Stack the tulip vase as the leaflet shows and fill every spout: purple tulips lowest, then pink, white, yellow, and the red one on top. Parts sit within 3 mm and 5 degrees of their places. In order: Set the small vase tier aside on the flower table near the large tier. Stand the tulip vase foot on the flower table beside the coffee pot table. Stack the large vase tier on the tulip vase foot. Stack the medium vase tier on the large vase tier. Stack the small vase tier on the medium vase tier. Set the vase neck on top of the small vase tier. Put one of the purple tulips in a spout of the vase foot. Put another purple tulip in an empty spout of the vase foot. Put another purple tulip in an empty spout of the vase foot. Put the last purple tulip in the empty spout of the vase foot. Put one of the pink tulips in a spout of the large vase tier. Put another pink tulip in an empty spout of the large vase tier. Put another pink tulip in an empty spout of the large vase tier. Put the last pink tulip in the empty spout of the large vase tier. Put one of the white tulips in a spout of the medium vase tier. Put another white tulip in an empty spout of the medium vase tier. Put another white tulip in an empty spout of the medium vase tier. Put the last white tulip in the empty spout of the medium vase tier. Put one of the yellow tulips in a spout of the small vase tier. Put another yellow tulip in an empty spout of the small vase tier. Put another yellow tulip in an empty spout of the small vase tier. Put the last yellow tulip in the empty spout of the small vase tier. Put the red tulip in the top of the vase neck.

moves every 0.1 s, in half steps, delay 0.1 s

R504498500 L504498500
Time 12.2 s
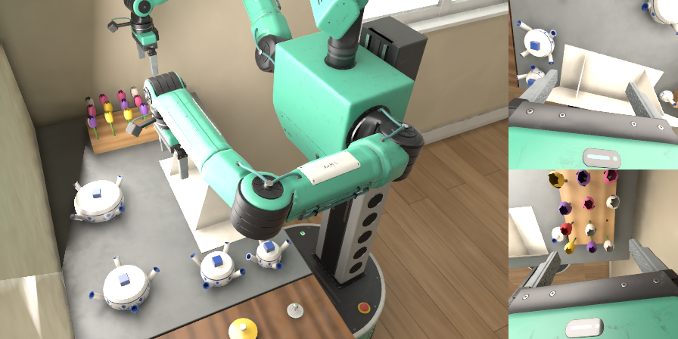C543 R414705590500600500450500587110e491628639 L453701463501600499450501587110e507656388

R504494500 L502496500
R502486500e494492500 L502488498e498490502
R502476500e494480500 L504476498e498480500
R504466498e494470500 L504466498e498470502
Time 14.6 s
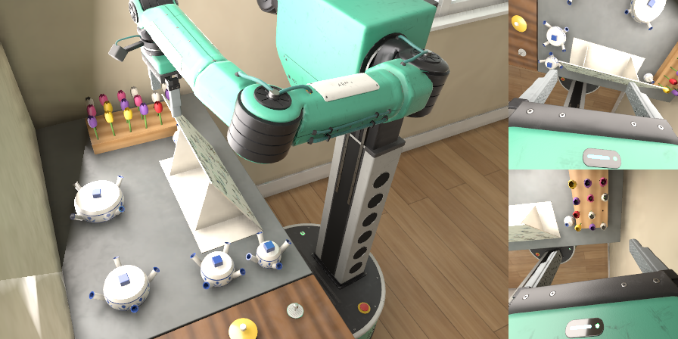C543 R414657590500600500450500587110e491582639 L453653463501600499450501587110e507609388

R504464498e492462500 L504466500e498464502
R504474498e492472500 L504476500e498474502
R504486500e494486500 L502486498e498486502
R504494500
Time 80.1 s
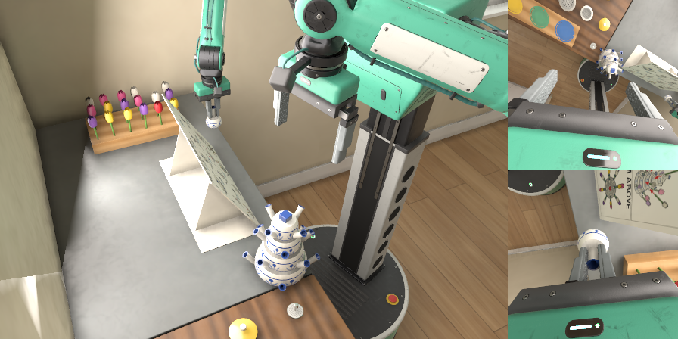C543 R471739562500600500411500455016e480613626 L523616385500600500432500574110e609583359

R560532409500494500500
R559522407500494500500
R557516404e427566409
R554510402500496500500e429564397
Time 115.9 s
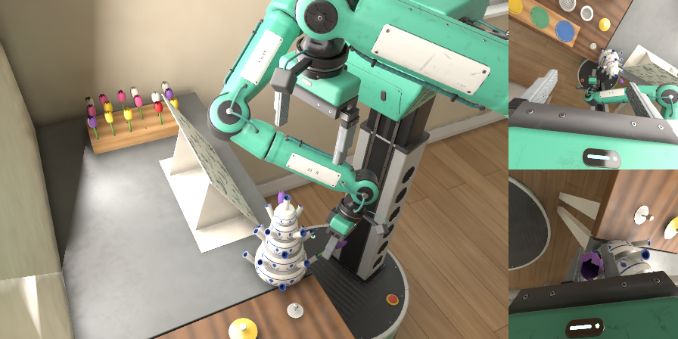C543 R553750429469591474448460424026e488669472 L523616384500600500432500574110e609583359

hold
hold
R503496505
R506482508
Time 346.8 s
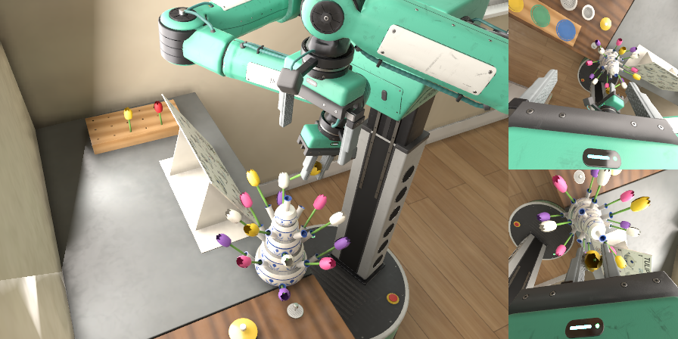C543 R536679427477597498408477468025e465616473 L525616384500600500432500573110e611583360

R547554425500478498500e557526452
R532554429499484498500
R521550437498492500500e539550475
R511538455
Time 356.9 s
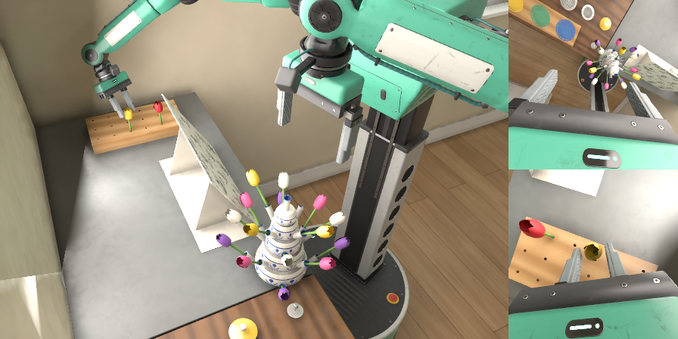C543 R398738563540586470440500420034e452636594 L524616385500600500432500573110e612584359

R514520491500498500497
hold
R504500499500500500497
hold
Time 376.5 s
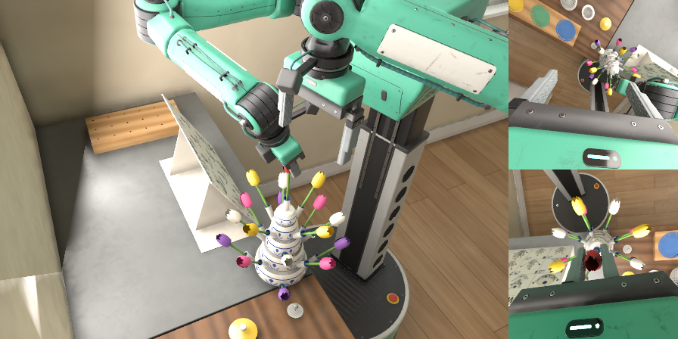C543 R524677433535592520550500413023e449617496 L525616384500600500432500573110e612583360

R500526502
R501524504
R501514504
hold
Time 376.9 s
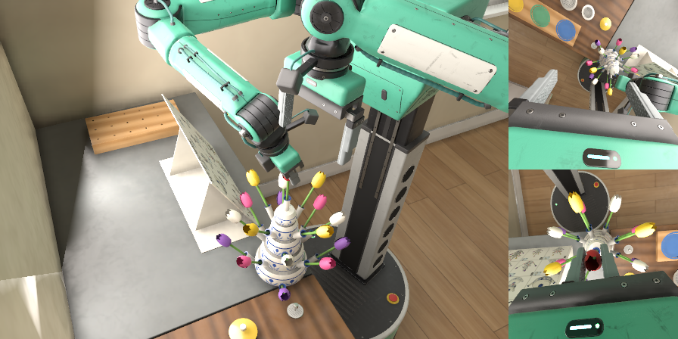C543 R524683433535592520550500413023e449620495 L525616384500600500432500573110e612583360

hold
R500500502500500500519
hold
hold
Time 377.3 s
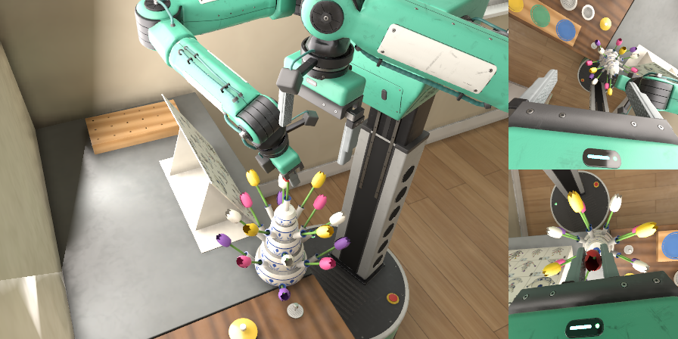C543 R524684433535592520550500413024e449620495 L525616384500600500432500573110e612583360

R501498504
R500490502
R492476498
R487460495
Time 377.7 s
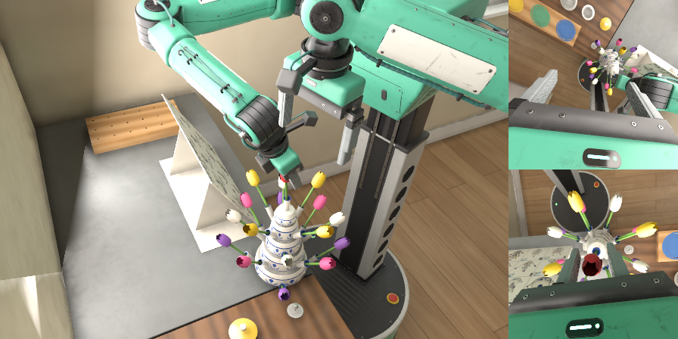C543 R524683433535592520550500413042e449620495 L525616384500600500432500573110e612583360

R483448492
R482440498e499468504
R481432512e494462515
R489436538500500500540e486466534
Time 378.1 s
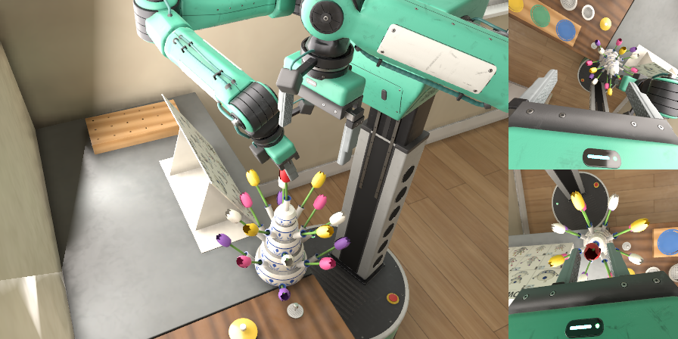C543 R521673431535592520550500413042e448615496 L525616384500600500432500573110e612583360

R501454572500500500540e480476549
R512472595500500500540e478484558
R518486603500500500534e476490564
R520492604
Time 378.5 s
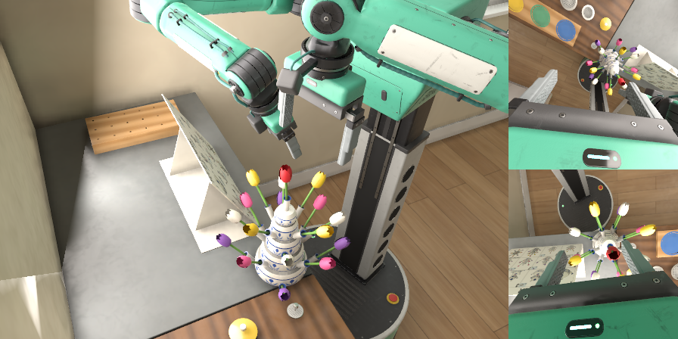C543 R520663444534592520550500413095e444609507 L525616384500600500432500573110e612583360

R521494602
R518496595
R517496584
R514496569e492498543
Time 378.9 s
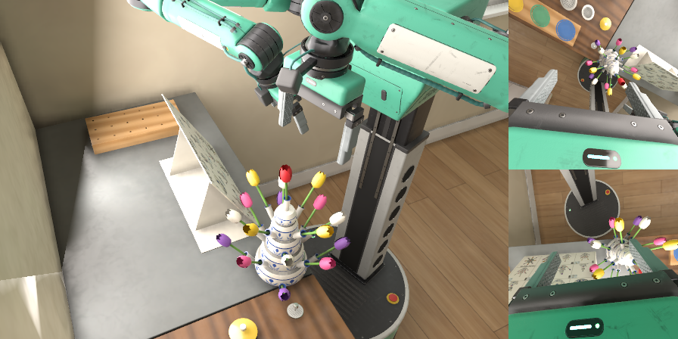C543 R524662465534592520550500413110e440608520 L525616385500600500432500573110e612583360

R511498548e495496530
R507498529e498498516
hold
hold
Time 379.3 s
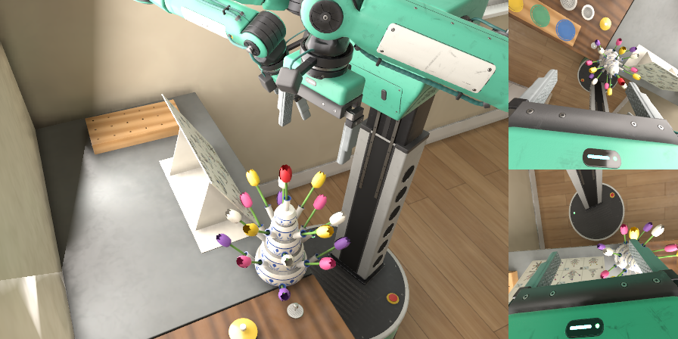C543 R526662475534592520550500413110e439607527 L524616385500600500432500573110e612583360

R501500502
hold
hold
hold
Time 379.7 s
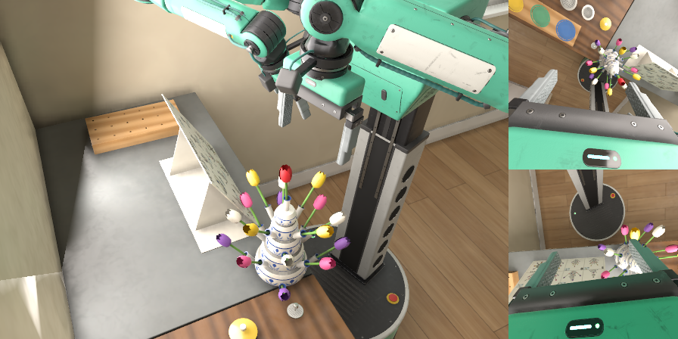C543 R526662476535592520550500413110e438607528 L524616384500600500432500573110e612583360

hold
hold
hold
hold
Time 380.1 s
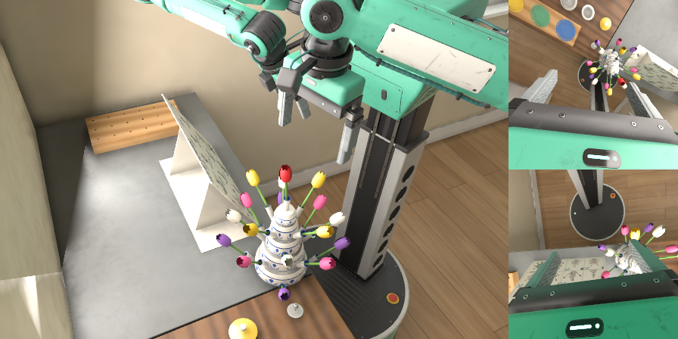C543 R526662476535592520550500413110e438607528 L524616385500600500432500573110e612583360

hold
hold
hold
hold
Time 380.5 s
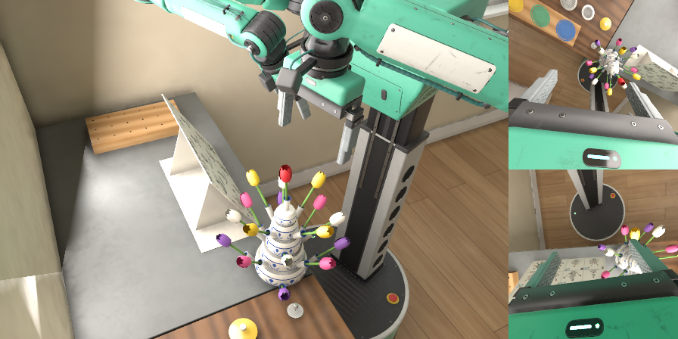C543 R526662476535592520550500413110e438607527 L524616385500600500432500573110e612583360

done
